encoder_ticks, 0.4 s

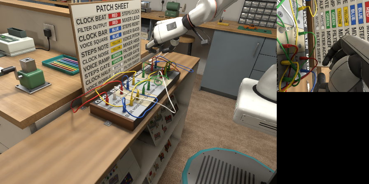R joints -5 -5 139 31 -7 -77, 580 9 128, 40 -46 -79, 77 64 1, 12, tips 24 43 154, 25 90 157, 8 62 106, -14 57 94, -30 55 84. Torso joints 459. Base. Camera 245 830 421, 40 -76 -51, -87 -50 6
1992,1987,3634,2402,1972,1174,12,24,43,154,25,90,157,8,62,106,-14,57,94,-30,55,84,459,0,0,2048

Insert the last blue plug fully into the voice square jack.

2002,1985,3633,2354,1974,1237,10,24,45,154,25,88,157,8,62,106,-14,57,94,-30,55,85,459,0,0,2048
